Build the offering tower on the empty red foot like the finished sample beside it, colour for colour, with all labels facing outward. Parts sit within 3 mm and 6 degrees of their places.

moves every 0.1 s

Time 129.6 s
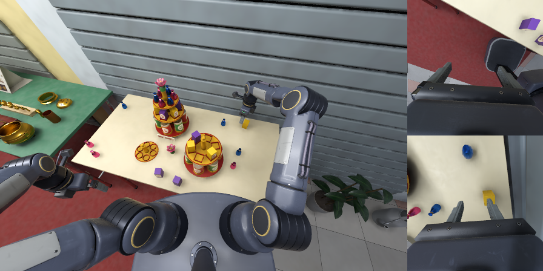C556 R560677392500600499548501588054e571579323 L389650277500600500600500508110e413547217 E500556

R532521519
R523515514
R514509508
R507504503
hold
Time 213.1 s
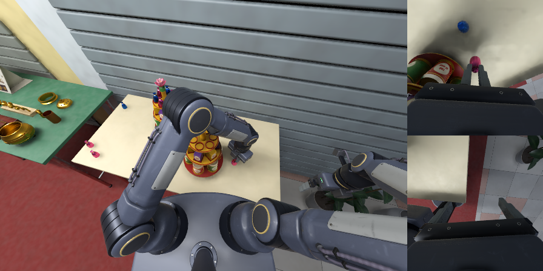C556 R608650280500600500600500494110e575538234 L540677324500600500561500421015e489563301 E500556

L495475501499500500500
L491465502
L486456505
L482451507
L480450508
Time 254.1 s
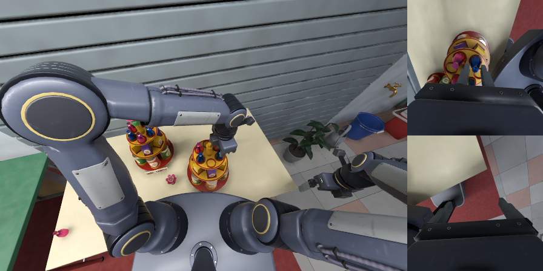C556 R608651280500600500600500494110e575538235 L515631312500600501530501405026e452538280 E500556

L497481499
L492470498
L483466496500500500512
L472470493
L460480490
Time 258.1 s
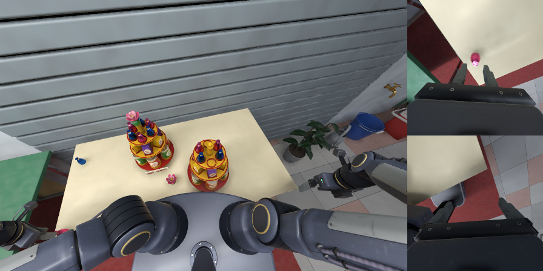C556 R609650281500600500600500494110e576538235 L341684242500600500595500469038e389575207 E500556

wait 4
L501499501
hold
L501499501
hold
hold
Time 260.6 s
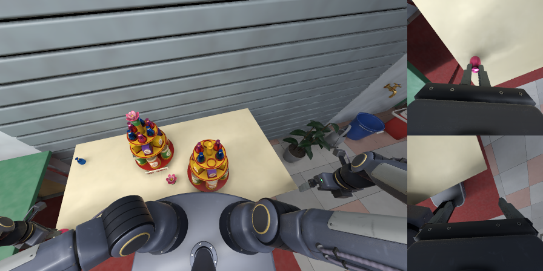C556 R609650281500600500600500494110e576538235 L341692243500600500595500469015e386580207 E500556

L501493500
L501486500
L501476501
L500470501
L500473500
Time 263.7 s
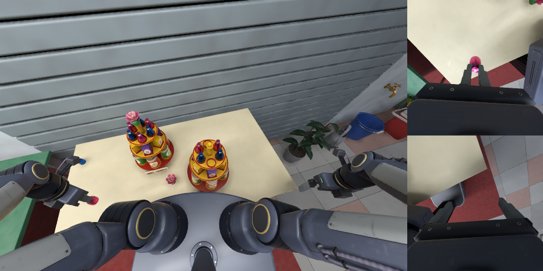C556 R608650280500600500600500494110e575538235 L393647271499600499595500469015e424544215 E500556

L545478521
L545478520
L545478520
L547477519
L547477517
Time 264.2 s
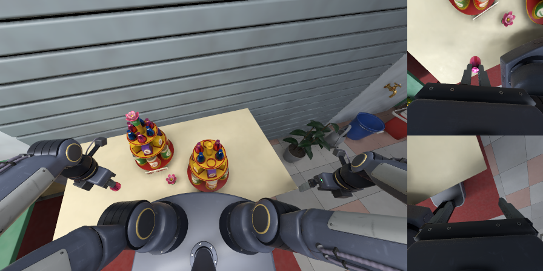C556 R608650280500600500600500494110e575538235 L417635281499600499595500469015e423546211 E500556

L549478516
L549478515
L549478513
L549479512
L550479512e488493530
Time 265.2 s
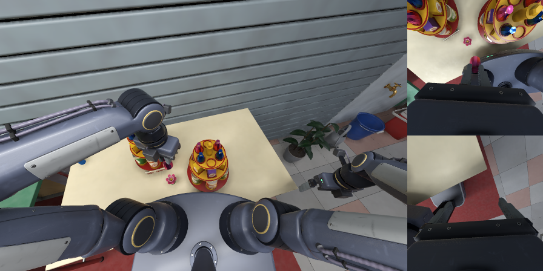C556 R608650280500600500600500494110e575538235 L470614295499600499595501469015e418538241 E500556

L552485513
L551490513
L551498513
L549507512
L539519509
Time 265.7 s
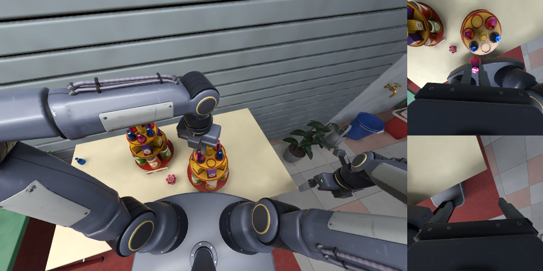C556 R608650280500600500600500494110e575538234 L498611302499600499595500469015e430536269 E500556

L528529507
L516533504
L508532502
L502525500
L499518499
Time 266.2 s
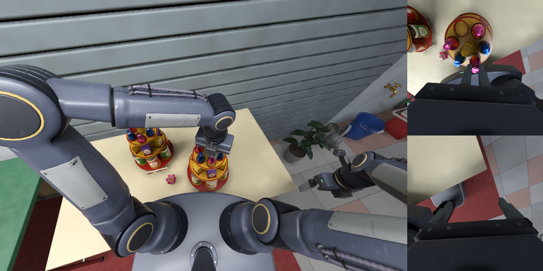C556 R608650280500600500600500494110e575538234 L507627305500600499595500469015e439539280 E500556

L498513499
L498511499
hold
L499502499
hold
hold
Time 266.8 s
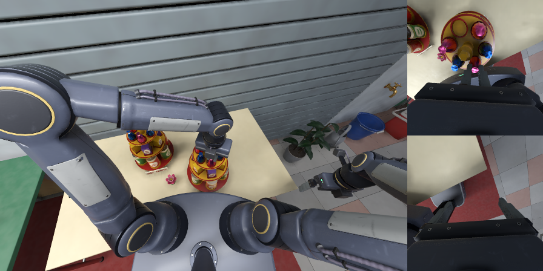C556 R608650280500600500600500494110e575538235 L506632305500600499595500469015e440539282 E500556

hold
hold
hold
L498499499
hold
hold
hold
L499500499500500500511
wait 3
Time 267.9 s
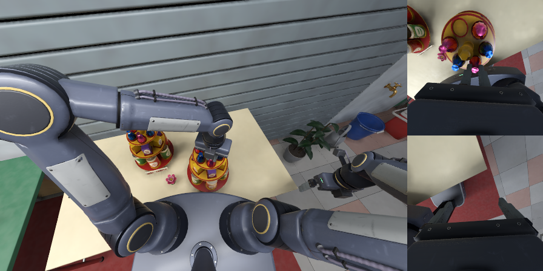C556 R608650280500600500600500494110e575538235 L506632304500600499595500469022e440539282 E500556

hold
hold
L499496499
L499491499
L494486501
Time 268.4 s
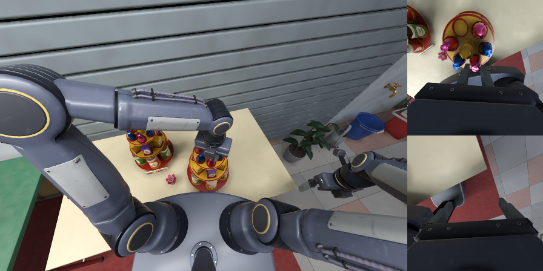C556 R608650280500600500600500494110e575538235 L506630304500600499595500469026e439539281 E500556

L484483503501500500500
L471484506501500500512
L457491508
L448498510
L445503511
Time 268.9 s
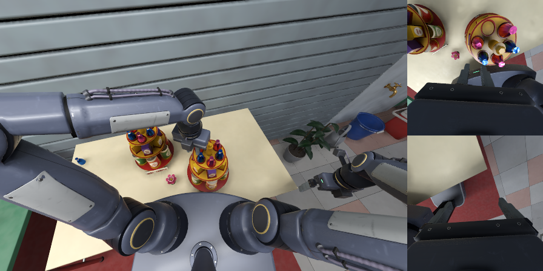C556 R608650280500600500600500494110e575538235 L489625308500600500595500469026e427537269 E500556

L445506510
L446509510
L447510510
L445511509
L445512509
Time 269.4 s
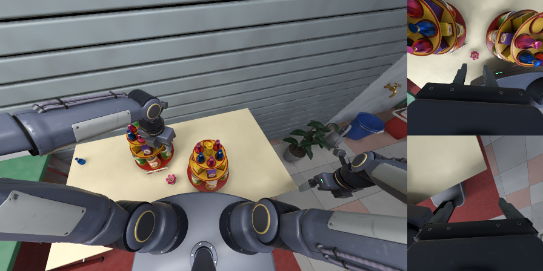C556 R608650280500600500600500494110e575538235 L457630314500600500595500469038e420537255 E500556

L447513508
L446514509
L446514508
L446514507
L446515507
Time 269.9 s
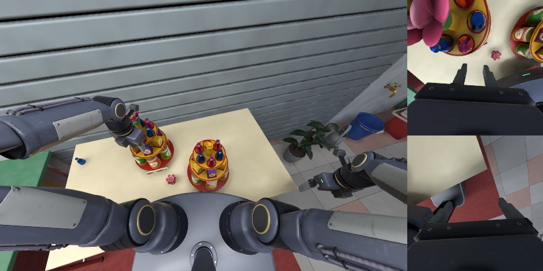C556 R608650280500600500600500494110e575538235 L428638318500600500595500469038e419537252 E500556

L448516507
L447516507
L446517506
L447518506
L447518505
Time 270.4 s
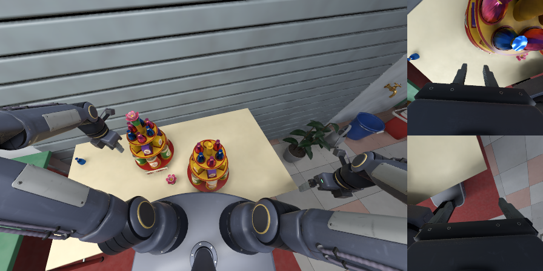C556 R608650280500600500600500494110e575538235 L402647321500600500595500469038e416540261 E500556

L448518505
L449519505
L449520505
L448520505
L448521505
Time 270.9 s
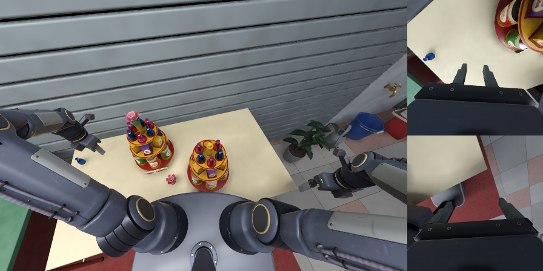C556 R608650280500600500600500494110e575538235 L374657323500600500595500469038e406548274 E500556

L450521504
L451522504
L450523504
L451523505
L452523505
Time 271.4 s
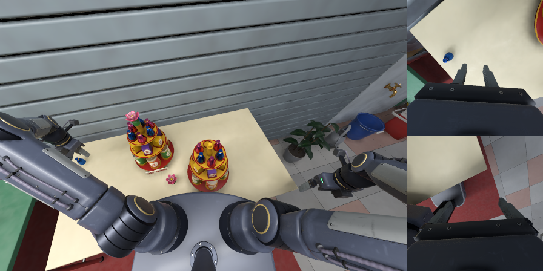C556 R609650280500600500600500494110e576538234 L347670326500600500595500469038e392564283 E500556

L451524505
L454524504
L458522504
L466518504
L478512503
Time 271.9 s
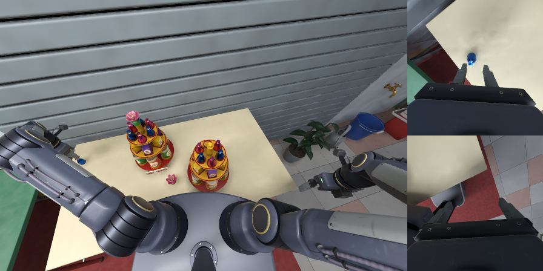C556 R609650280500600500600500494110e576538234 L322683328500600500595500469038e380587288 E500556

L488506501
L496501500
L500499499
hold
hold
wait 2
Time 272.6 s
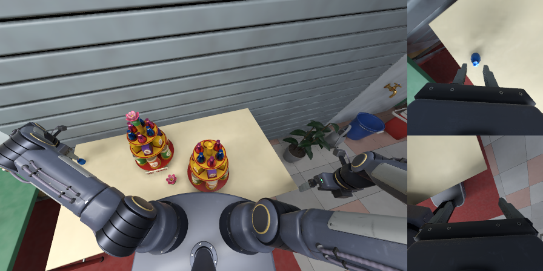C556 R609650280500600500600500494110e576538234 L320684328500600500595500469038e379592289 E500556

L502498500
hold
hold
hold
L501502499
L501506499
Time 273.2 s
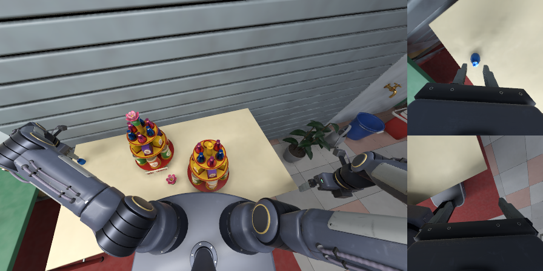C556 R609650280500600500600500494110e576538234 L320685328500600500595500469038e379592289 E500556

L501512499
L501516500
L501514499
L500509499
hold
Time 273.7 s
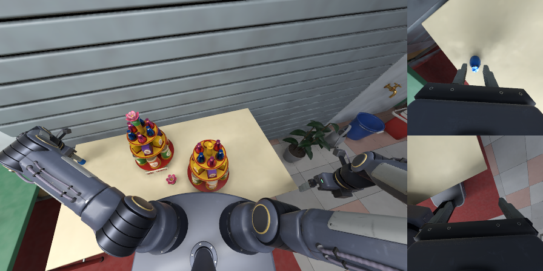C556 R609650280500600500600500494110e576538234 L320691328500600500595500469038e378596289 E500556

hold
L501499499
L501499499500500500475
hold
hold
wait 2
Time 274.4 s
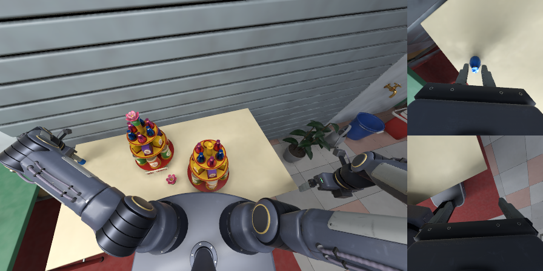C556 R609650280500600500600500494110e576538234 L320692328500600500595500469030e378596289 E500556

hold
hold
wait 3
L501493499
L501486499
L501475500
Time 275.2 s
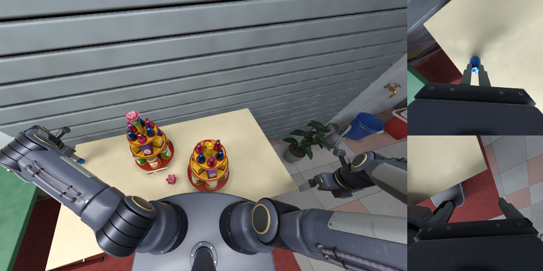C556 R609650280500600500600500494110e576538234 L321688328500600500595500469015e378594289 E500556

L501468499
L500471499
L501481499
L501491500
hold
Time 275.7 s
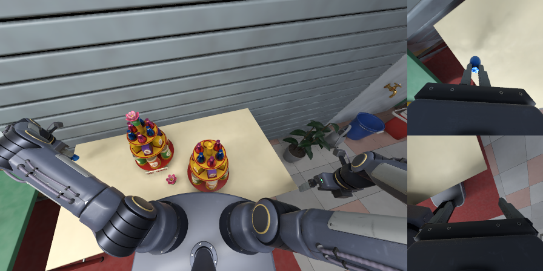C556 R609650280500600500600500494110e576538234 L320678328500600500595500469015e380588288 E500556

hold
hold
L503494500
L508488503
L518482508
L528477513
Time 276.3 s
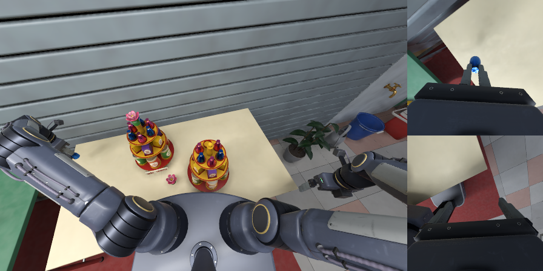C556 R609650280500600500600500494110e576538234 L324674330500600500595500469015e382583288 E500556

L537474517
L542473519500500499500
L545475520
L546477521
L545478521500500500500
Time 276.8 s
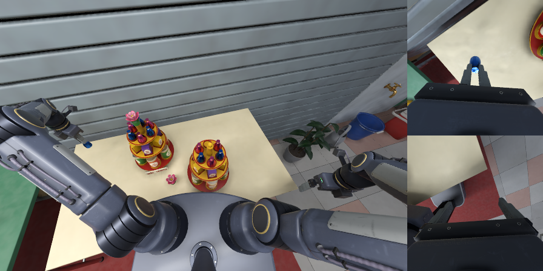C556 R609650280500600500600500494110e576538234 L346661341500600500595500469015e393568290 E500556

L545478520
L547478520
L547479520
L546481520
L548481520
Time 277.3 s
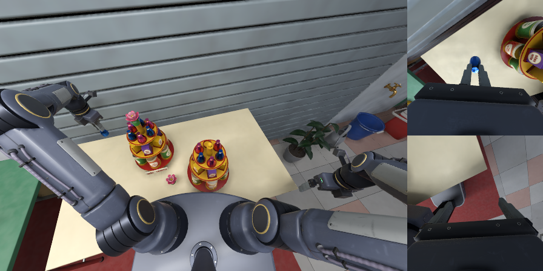C556 R608650280500600500600500494110e575538234 L371650353500600500595500469015e404558291 E500556

L548482519
L548483518
L549484517
L549485516
L551485515
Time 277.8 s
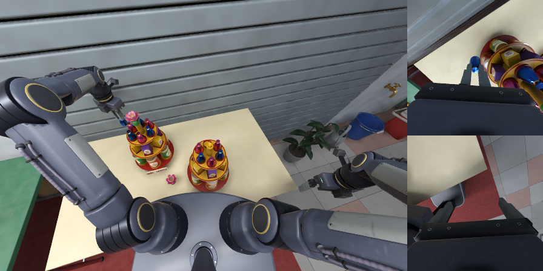C556 R608650280500600500600500494110e575538234 L396642364500600500595500469015e414553293 E500556

L552485513
L551486509
L552487506
L554487502
L552487498
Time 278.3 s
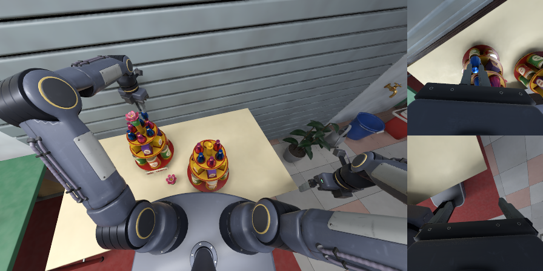C556 R608650280500600500600500494110e575538234 L425634369500600500595500469015e424550295 E500556

L551486494
L550487489
L550486484
L548487481
L548487477
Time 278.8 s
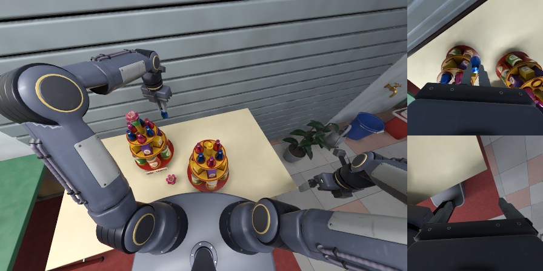C556 R608650280500600500600500494110e575538234 L453627363500600500595500469015e432545291 E500556

L545487474
L545487471
L543488470
L543488468
L542490467
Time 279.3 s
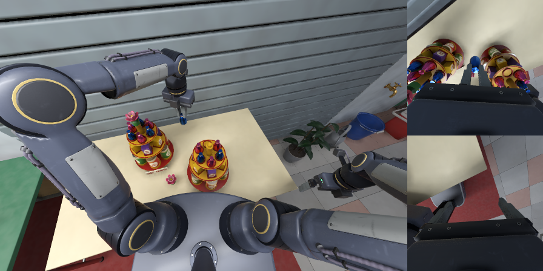C556 R608650280500600500600500494110e575538234 L477621348500600500595500469015e438540284 E500556

L541493466
L539496465
L538501464
L534507467
L525515475
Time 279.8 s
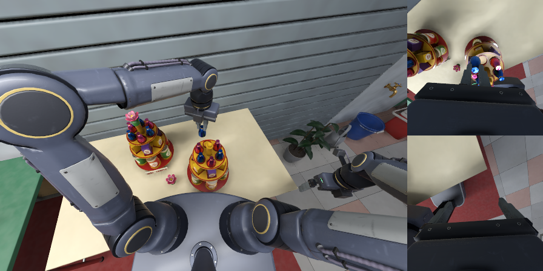C556 R608650280500600500600500494110e575538235 L498621331500600500595500469015e444538279 E500556

L514520485
L505520493
L501516497
L499513500
L498511500
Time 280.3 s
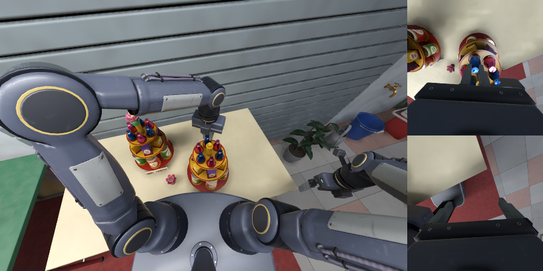C556 R608650280500600500600500494110e575538234 L503630327500600500595500469015e447538282 E500556

L498506499
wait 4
L499500499
L498500499
hold
hold
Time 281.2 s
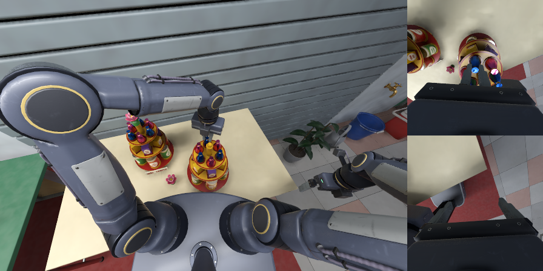C556 R608650280500600500600500494110e575538234 L502632327500600500595500469015e447539282 E500556

hold
L499500499500500500511
hold
hold
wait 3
L499496499
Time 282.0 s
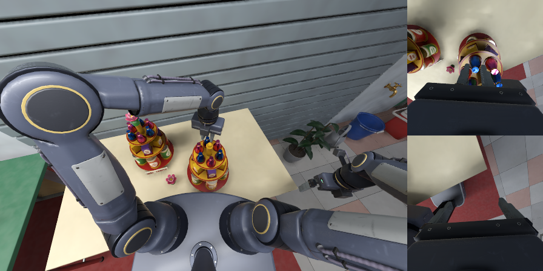C556 R608650280500600500600500494110e575538234 L502632327500600500595500469026e448539282 E500556

L499491499
L496485500
L491482502
L480484506
L466490511500501501500
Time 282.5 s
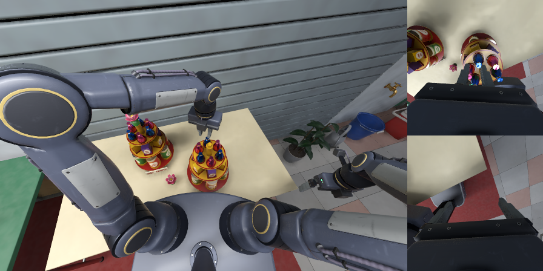C556 R608650280500600500600500494110e575538235 L498625328501600500595500469026e443538279 E500556

L458500512500504501540
L455510510500508500540
L458521502500510500540
L463531493500511500540
L471536483500512500539
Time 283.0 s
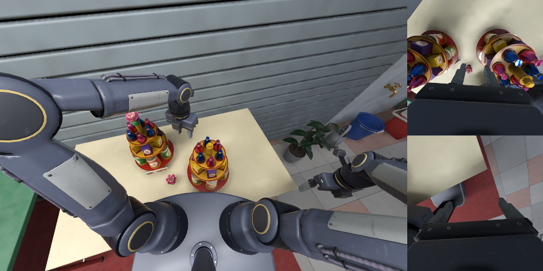C556 R608650280500600500600500494110e575538234 L477633331500600500590500456050e434538276 E500556

L476538476501512500500
L479539472501511500500
L479538470500511500500
L479538469500512500500
L479538468500512500500
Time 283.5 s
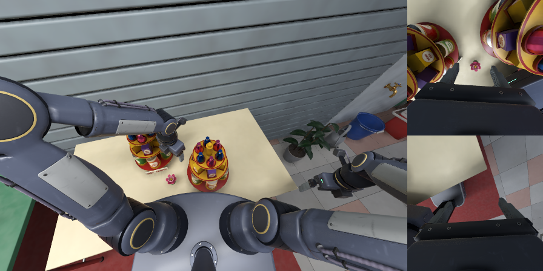C556 R608650280500600500600500494110e575538235 L466652318500600500579500439074e430538276 E500556

L481539470500511501500
L483541473500511501500
L486541477500511500500
L490538484500510500500
L493532489500508500500
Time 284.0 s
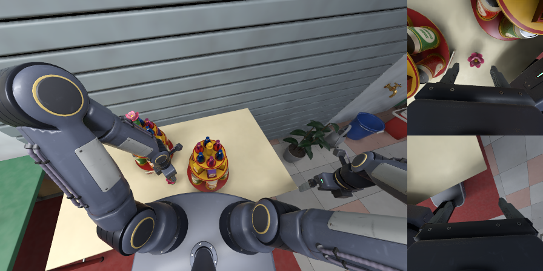C556 R608650280500600500600500494110e575538235 L457674304500600500565500424074e438543290 E500556

L497521495500505500500
L499511498
hold
hold
hold
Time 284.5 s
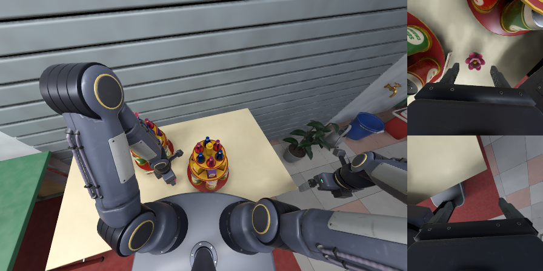C556 R608650280500600500600500494110e575538234 L456683302500600500559500420074e446547297 E500556

L500505500
L500512500
L500520499500501500500
L500524499e557526521
L500520500e549526516
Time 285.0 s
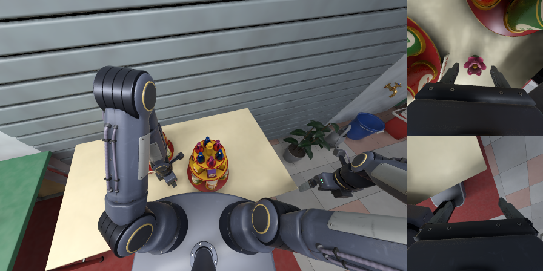C556 R608650280500600500600500494110e575538234 L456691302500600500559500419074e463554304 E500556

L499514500e532520510
L499508499e516511505
L499502499
hold
L499499499500500499476
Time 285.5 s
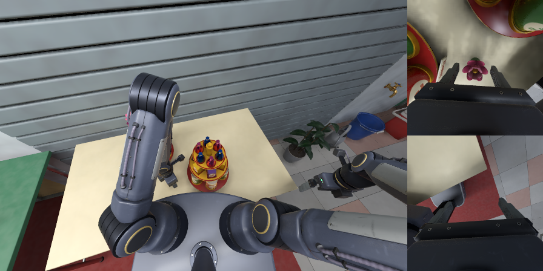C556 R608650280500600500600500494110e575538234 L456694302500600500559500419074e471559307 E500556

hold
hold
hold
hold
hold
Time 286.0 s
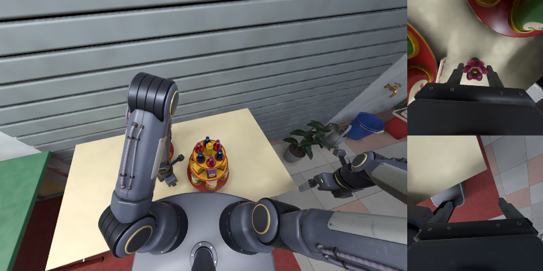C556 R608650280500600500600500494110e575538234 L456694302501600500559499419053e471559307 E500556

hold
hold
L499494499
L499487499
L500477499500500501500
L500470499
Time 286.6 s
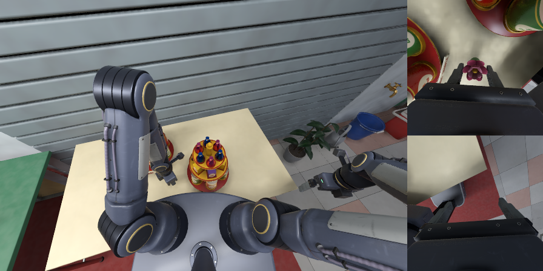C556 R608650280500600500600500494110e575538234 L456687302500600500559500419053e460552303 E500556

L499473500
L498482500501500500500
L499492499
L500497499
hold
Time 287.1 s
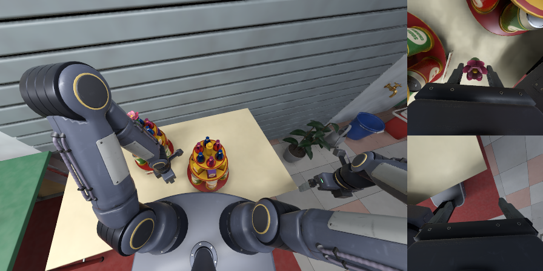C556 R608650280500600500600500494110e575538234 L456681302500600501559501419053e441546295 E500556

hold
hold
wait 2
L500501499
hold
hold
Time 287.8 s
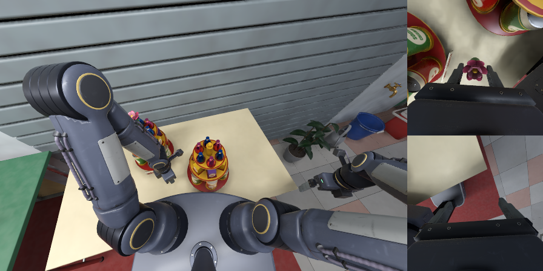C556 R608650280500600500600500494110e575538234 L456681302499600500559501419053e442546295 E500556

hold
L500494500
L502487501500501500500
L506476503500502500500
L512467505500504499500
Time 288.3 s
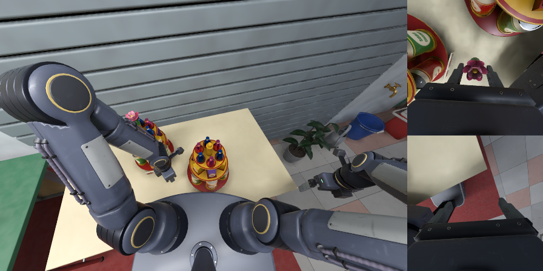C556 R608650280500600500600500494110e575538234 L458675303499600501558501418053e434543289 E500556

L519461509499506499500
L525459511499508500500
L528456512500509500500
L527455511500509500500
L523454510500509500500
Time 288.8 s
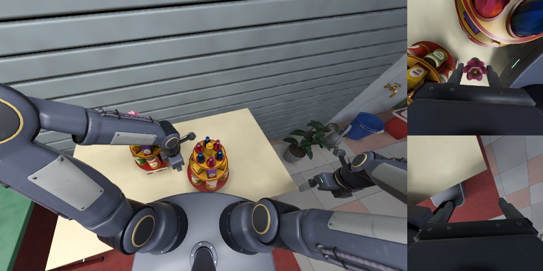C556 R608650280500600500600500494110e575538235 L470652309500600500545500411053e427539274 E500556

L521452509500509500500
L521451508500509500500
L521452507500509500500
L522451507500509500500
L523454507500509500500
